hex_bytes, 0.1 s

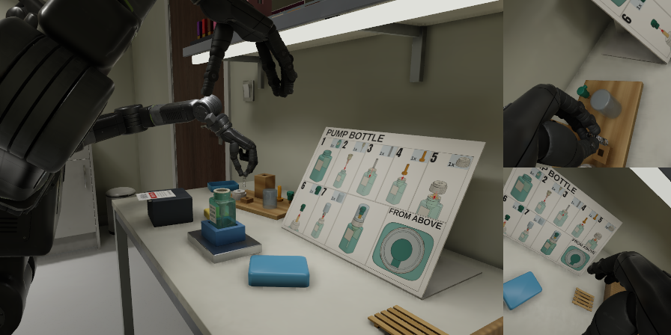R -10 -13 568, 0 100 0, 92 0 40, 96, tips 15 -12 123, 21 106 124, 4 106 125, -13 107 122, -28 104 102. L -27 227 1108, 1 100 0, -100 1 0, 0, tips 15 -41 124, 24 -55 125, 6 -55 125, -10 -40 61, -21 -40 55. Base. Camera 347, 0 19 98, 100 1 0

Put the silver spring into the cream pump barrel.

7FB7FE80180080080000080080080080080080080080080080080080080080080093982F76580D7FD7FAFFF8008008008008008008008008008008008007FD8017F0800800800
